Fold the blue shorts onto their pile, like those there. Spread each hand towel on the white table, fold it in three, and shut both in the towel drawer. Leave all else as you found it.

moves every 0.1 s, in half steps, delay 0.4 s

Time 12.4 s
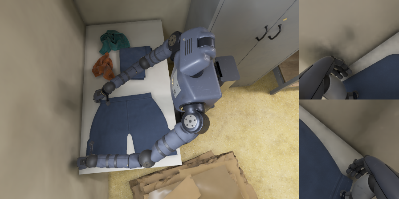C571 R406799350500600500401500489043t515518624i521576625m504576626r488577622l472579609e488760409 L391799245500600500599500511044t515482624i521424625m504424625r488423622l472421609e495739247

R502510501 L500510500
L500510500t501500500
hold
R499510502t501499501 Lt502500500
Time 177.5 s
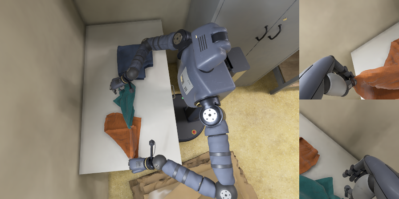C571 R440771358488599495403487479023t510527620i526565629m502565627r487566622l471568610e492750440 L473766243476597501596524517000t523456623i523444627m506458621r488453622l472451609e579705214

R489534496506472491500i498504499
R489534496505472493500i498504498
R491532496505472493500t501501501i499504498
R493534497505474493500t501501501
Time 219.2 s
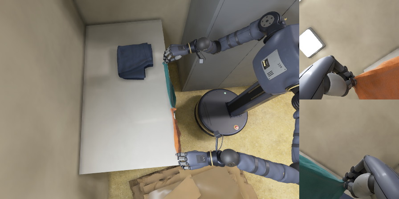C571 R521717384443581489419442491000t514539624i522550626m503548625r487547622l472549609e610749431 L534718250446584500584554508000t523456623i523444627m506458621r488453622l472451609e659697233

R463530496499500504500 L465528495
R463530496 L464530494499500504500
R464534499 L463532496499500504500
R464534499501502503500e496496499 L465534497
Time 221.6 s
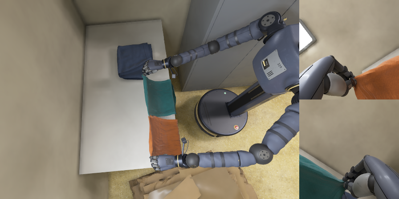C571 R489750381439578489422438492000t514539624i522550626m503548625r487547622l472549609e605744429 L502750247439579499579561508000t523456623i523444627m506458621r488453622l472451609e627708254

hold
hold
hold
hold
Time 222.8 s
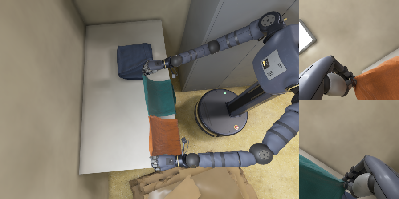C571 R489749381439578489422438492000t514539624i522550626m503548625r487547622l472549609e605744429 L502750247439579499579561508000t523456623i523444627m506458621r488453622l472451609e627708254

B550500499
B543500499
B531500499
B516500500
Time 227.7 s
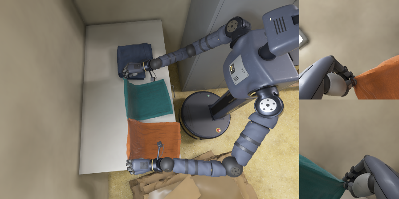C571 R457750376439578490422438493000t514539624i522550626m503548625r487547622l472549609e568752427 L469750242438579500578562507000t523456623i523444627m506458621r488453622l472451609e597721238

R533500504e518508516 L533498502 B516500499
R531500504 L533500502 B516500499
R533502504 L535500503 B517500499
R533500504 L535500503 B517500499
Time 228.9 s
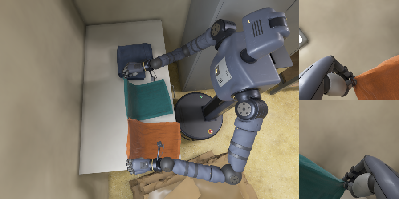C571 R457750376439578490422438493000t514539624i522550626m503548625r487547622l472549609e562759432 L469750243438579500578562507000t523456623i523444627m506458621r488453622l472451609e597725230

R533500502e520504514 L536500501 B518500499
R533500502 L534502501 B517500498
R533500502 L533502502 B517500499
R535498505 L537500504 B517500499
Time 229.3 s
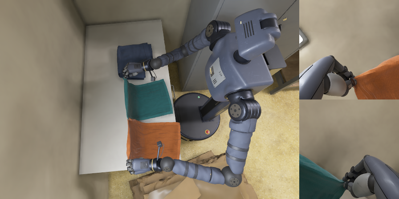C571 R457750376439578489422438493000t514539624i522550626m503548625r487547622l472549609e560761433 L469750243438579499578562507000t523456623i523444627m506458621r488453622l472451609e597726227

R533500504 L535498503 B517500499
R531500504 L533500502 B516500499
R531500504 L532500502500498500500 B516500499
R531500504 L533500502e531488497 B515500499
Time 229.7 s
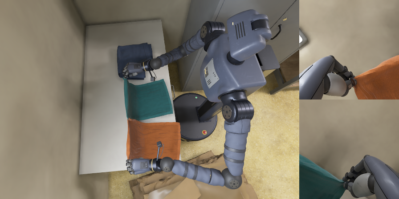C571 R457750376439578489422438493000t514539624i522550626m503548625r487547622l472549609e557762435 L469750242438579500578562507000t523456623i523444627m506458621r488453622l472451609e596724225

R529498503500498500500 L533500502e529486497 B515500499
R529500503 L532500502e529490498 B515500499
R529500503 L530500501e527494502 B514500499
R527500502 L527500502e527494502 B513500499
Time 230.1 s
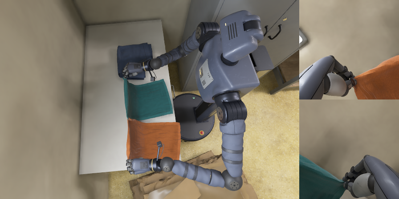C571 R457750376439578489422438493000t514539624i522550626m503548625r487547622l472549609e556763435 L469750242438579499578562507000t523456623i523444627m506458621r488453622l472451609e596723224

R525500501 L527500502e526496504 B513500499
R525500503 L527498502e526498504 B513500499
R523498503 L523500501 B512500499
R523500503 L523500501 B511500499
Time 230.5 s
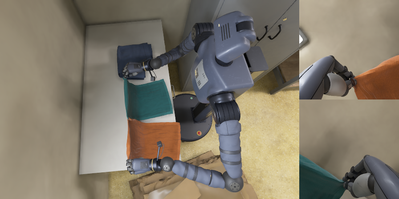C571 R457750376439578489422438493000t514539624i522550626m503548625r487547622l472549609e555764437 L469750243438579500578562507000t523456623i523444627m506458621r488453622l472451609e595721223

R521500502 L523498501 B511500499
R520498504 L523498503 B510500499
R518500503 L519500501500498500500 B509500499
R515500500 L518500498 B508500500
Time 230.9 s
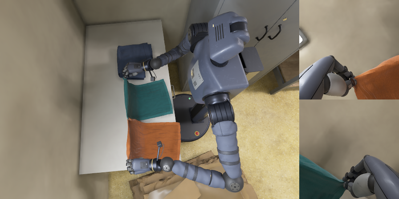C571 R457750376439578489422438493000t514539624i522550626m503548625r487547622l472549609e554764437 L469750243438579500578562507000t523456623i523444627m506458621r488453622l472451609e595720223

R515500500 L518500498 B508500500
R514500501 L515500500 B507500500
R512500503 L513500501 B506500500
R510500502500498500500 L510500502 B505500500
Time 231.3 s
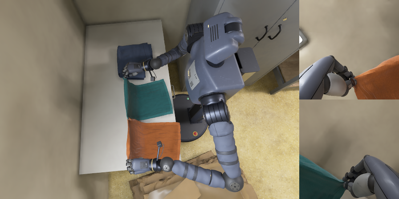C571 R457750376439578489422438493000t514539624i522550626m503548625r487547622l472549609e554764437 L469750243438579500578562507000t523456623i523444627m506458621r488453622l472451609e595720224

R510500502 L510500502 B505500499
R508498501 L509500499 B504500499
R506498502 L507498498 B503500500
R504500501 L504500500 B502500500
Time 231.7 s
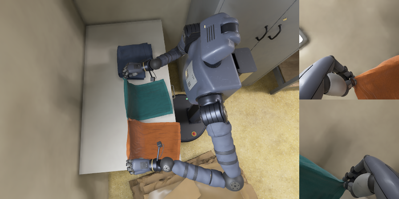C571 R457750376439578490422438493000t514539624i522550626m503548625r487547622l472549609e553764437 L469750242438579500578562507000t523456623i523444627m506458621r488453622l472451609e595720224

R504500501
hold
hold
hold
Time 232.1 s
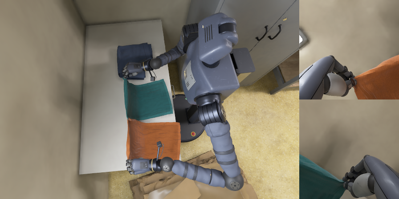C571 R457749376439578489422438493000t514539624i522550626m503548625r487547622l472549609e553764438 L469750242438579500578562507000t523456623i523444627m506458621r488453622l472451609e595720225

hold
hold
hold
hold
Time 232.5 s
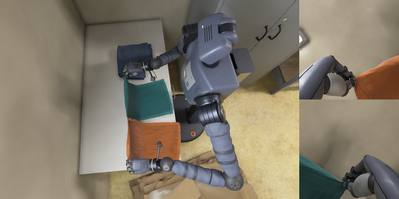C571 R457750376439578489422438493000t514539624i522550626m503548625r487547622l472549609e553764438 L469750242438579500578562507000t523456623i523444627m506458621r488453622l472451609e595720225

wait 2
R479514498501500496500 L481514499501500496500
R461528495500500494500 L461528495500500494500
R450536495501500492500 L451534493501500492500
R450536495501500492500 L453534494501500492500
R452534496501500492500 L455532493501500492500
R454532497501500492500 L457530494498500493500
R454532497501500492500 L457530494498500493500
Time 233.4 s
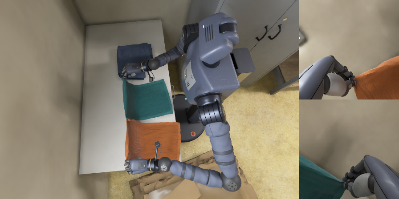C571 R453752376441580489420440493000t514539624i522550626m503548625r487547622l472549609e550764437 L465753242440580500580560507000t523456623i523444627m506458621r488453622l472451609e590720223

R455532495501500492500 L457532496501498492500
R457532496501500492500e465494495 L457532496501498492500
R457532496501500492500 L457532494501500492500
R458532498501500492500 L459532495501500492500
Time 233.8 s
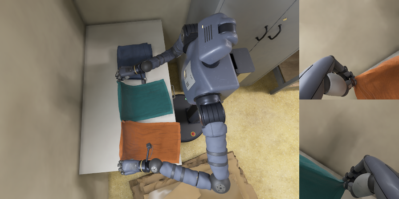C571 R443760375446584490417445492000t514539624i522550626m503548625r487547622l472549609e543764434 L456760241445584500583555507000t523456623i523444627m506458621r488453622l472451609e579722221

R458532496501500492500 L459530495501500492500
R458532496501500492500 L460530497501500492500
R458532496501500492500 L461530495501500492500
R460530497501500492500 L461532495501500492500
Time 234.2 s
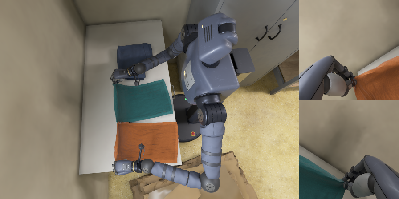C571 R434767373451587490413451492000t514539624i522550626m503548625r487547622l472549609e535763432 L446768240450587500587549508000t523456623i523444627m506458621r488453622l472451609e568724222

R460530497501500492500 L462530493501500492500
R462532498501500492500 L461530495499500491500
R463532496501500492500 L461528495499498491500
R463530496501500492500 L463528496501498492500
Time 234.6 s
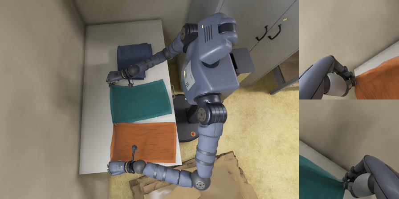C571 R425774373457590491410456492000t514539624i522550626m503548625r487547622l472549609e529762429 L438775239456590501590544508000t523456623i523444627m506458621r488453622l472451609e558727224

R462530498502500490500 L465530497501500492500
R464530499502500490500 L465530497502500490500
R465528497499500491500 L465528497502500490500
R465528497499500491500 L465526497499500491500
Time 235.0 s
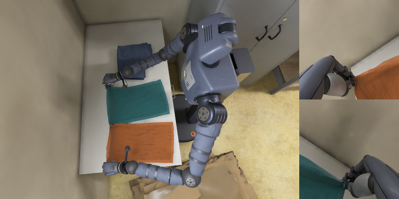C571 R417781372463592491408462491000t514539624i522550626m503548625r487547622l472549609e522761425 L430781238462592501592538509000t523456623i523444627m506458621r488453622l472451609e548728227

R467526498501500492500 L467526496499500491500
R469524496502500490500 L469526496501500492500
R471524497502500490500 L469524496501500492500
R472524500502500490500 L471522497499498491500
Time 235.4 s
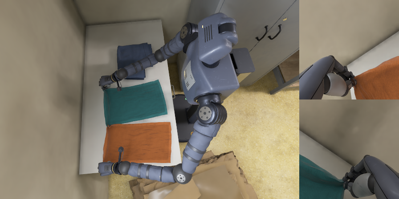C571 R410788371470595492405469491000t514539624i522550626m503548625r487547622l472549609e515758422 L422788238469595503595531509000t523456623i523444627m506458621r488453622l472451609e537727231

R475522499502500490500 L472520495499498491500
R475520499502500490500 L474520496501500492500
R475520497501500487500 L474520496501500492500
R477520497501500487500 L474520494499500491500
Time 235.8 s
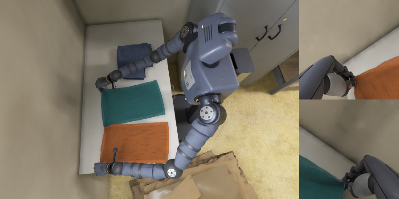C571 R403793370477597492403476491000t514539624i522550626m503548625r487547622l472549609e508754417 L416794237475597503596525509000t523456623i523444627m506458621r488453622l472451609e526726237

R479516498502500490500 L477518497499500491500
R487510499500500494500 L488512502
L497504501499500497500
hold
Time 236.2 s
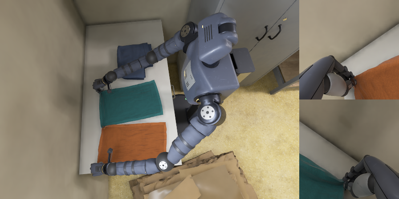C571 R398798370485599493402484491000t514539624i522550626m503548625r487547622l472549609e501749412 L410798237481598504598518510000t523456623i523444627m506458621r488453622l472451609e516727245

hold
hold
hold
R499502502 L498498499
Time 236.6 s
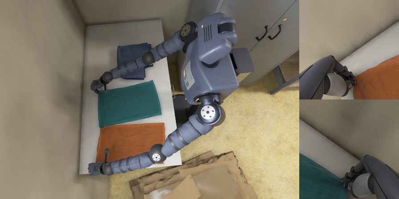C571 R395801369490599493401490491000t514539624i522550626m503548625r487547622l472549609e496745409 L407801237486599504599514509000t523456623i523444627m506458621r488453622l472451609e509726254

L499498497
R499500502
L498500499
hold
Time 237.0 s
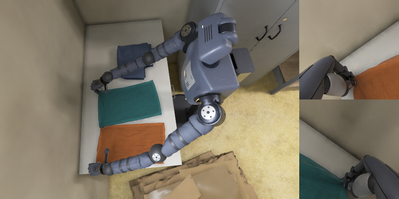C571 R395801369490599493401489491000t514539624i522550626m503548625r487547622l472549609e497746409 L407801237486599504599514509000t523456623i523444627m506458621r488453622l472451609e509726254

hold
hold
R499502502501500498500t506538479i496477488m502491494r500502500l499502500 L498500499t498468481i496529487m499501500r499498500l500498501
R497504501501500496500t503517491i498495496m501504498r500508500l498510501 L498502499501500498500t495488493i498508497m499489503r499488501l498490501
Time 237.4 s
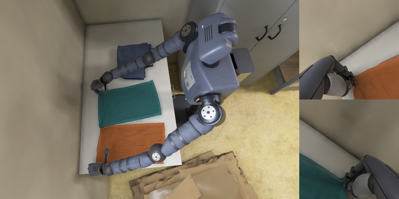C571 R395801369490599493401489491000t514539624i522550626m503548625r487547622l472549609e497745409 L407801236486599504599514509000t523456623i523444627m506458621r488453622l472451609e508726255

R498504499502500494500t501491499i500515500m500518500r500519501l499521501 L496502500501500496500t493514500i499490499m499475504r499479501l499480501
R498502499500500494500t500481501i499521501m498524501r499521500l500522500 L496502500500500496500t493523501i499484499m499470504r499475501l500481500
R496502499t500477502i498521499m499520500r501514500 L497502501500500496500t492527502i499481498m500477502r501485499l501486499
R497502497500498496500t500484501i499513499r500510499l501508499 L499500502t497517502i500489499m500489501r501493499l501492499
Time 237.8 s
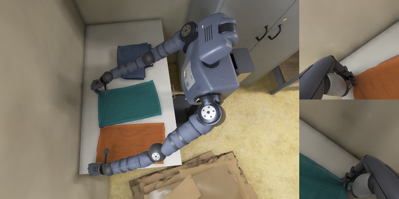C571 R395801370490599494401490491000t514539624i522550626m504549626r487547622l472549609e496745409 L407801236486599504599514509000t523456623i522444627m505458621r488452622l472450609e508726255

Rt500493500i500504499m500502499r500506500l501504499 L500500504501500498500t499505501i500497499m500497500l501494499
Rt500497500i500499500r500504500
Li500502500m500501500
Lt501499500i500501500
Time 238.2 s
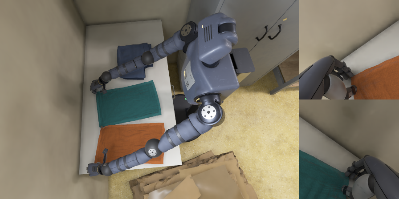C571 R395802370494600494401494491030t515525624i521570626m504571626r487568622l471571610e495743408 L406801236488599504599511509030t516475624i521429626m504429625r487428623l471430610e503723261

hold
Lt500499500
Rt500500501 Lt500499500
hold
Rt500501500
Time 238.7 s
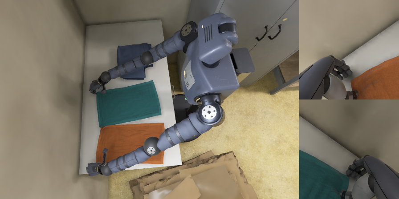C571 R395802369496600494401495490039t515519624i521573625m504573625r488573622l472575609e494742407 L406801237489599504599510510037t515479625i521427625m504427625r488427622l472424609e502723263

hold
R500500500 L499498497
R500492500501500503500t500501500 L498490495499500504500e522508466
R502482501500502504500 L501482498e542512437
R503474499 L509480504500500504500e547506430
R505470498499500504500 L509474506502500507500e541496441
R506468500499498504500 L510470506
R509466504499498504500e507506526 L514464508500500504500
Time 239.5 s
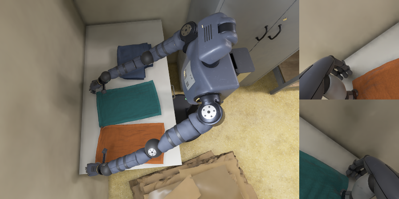C571 R395801370495600494401494490038t515520624i521573625m504573625r488573622l472575609e494743407 L406800236488599503599512509037t515479625i521427625m504427625r488427622l472424609e503723260

R519458506497498503500 L525458514503498503500
R535454505496498500500 L535452520506498502500
R546448508496498500500 L544446526506498502500
R548446510 L547446527
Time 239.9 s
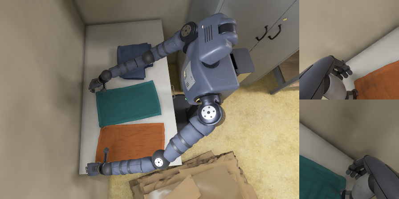C571 R396794369492599494401491490037t515521624i521573625m504573625r488573622l472575609e496745410 L408794237484599504598515509037t515479625i521427625m504427625r488427622l472424609e512723247

R532466506497498501500 L531466521504500501500
L511488511
hold
L496502499500500500500
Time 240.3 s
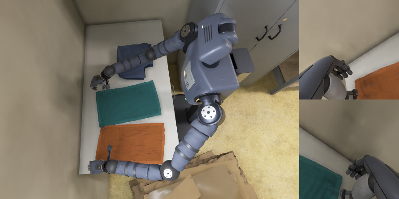C571 R403784371491599491401490489037t515521624i521573625m504573625r488573622l472575609e500748418 L415784241482598506598517511037t515479625i521427625m504427625r488427622l472424609e522718234

hold
hold
hold
hold
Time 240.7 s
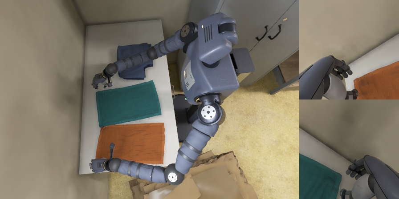C571 R406781371490599490401489488037t515521624i521573625m504573625r488573622l472575609e502749421 L418781243482598507598517511037t515479625i521427625m504427625r488427622l472424609e527716230

hold
L501500503
hold
hold
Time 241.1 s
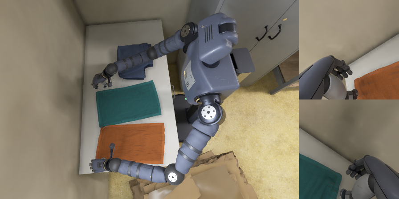C571 R406781371490599490401489488037t515521624i521573625m504573625r488573622l472575609e502749421 L418781243481598507598518511037t515479625i521427625m504427625r488427622l472424609e527716230

hold
hold
R500496500 L500496500
R502482501e500482500 L500482500e498480499
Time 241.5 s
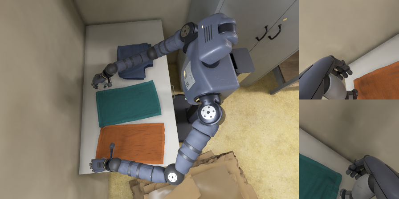C571 R406781371490599490401489488037t515521624i521573625m504573625r488573622l472575609e502749421 L418781244482598507598518511037t515479625i521427625m504427625r488427622l472424609e527716230

R501464503e500464500 L500464500e497462501
R501454503e498454499 L500452500e500454500
R502454501e498456499 L502454501e500458500
R500460500e498458499 L502460501e500460500
R498474499e500468500 L500476500e499470502
L500492500
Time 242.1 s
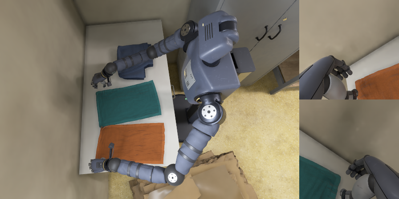C571 R406777371490599490401489488037t515521624i521573625m504573625r488573622l472575609e502745421 L418777243481598507598518511037t515479625i521427625m504427625r488427622l472424609e527712230

hold
hold
hold
hold
